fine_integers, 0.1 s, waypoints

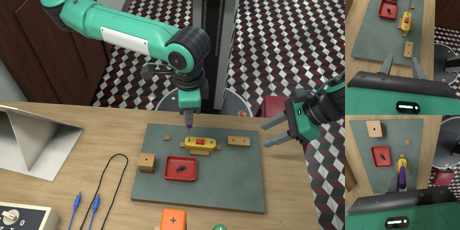R 562 89 155, -1 0 -100, -93 -36 1, 16. L 517 291 101, 15 -65 -75, -98 -22 0, 46. Camera 993 222 700, -59 -24 -77, -33 94 -4
56170,8899,15537,25876,-17790,-133,1595,51685,29081,10103,20153,-16179,7684,4646

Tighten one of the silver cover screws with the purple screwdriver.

56167,8868,16031,26119,-17432,-97,28,51683,29089,10102,20090,-16151,7742,4646
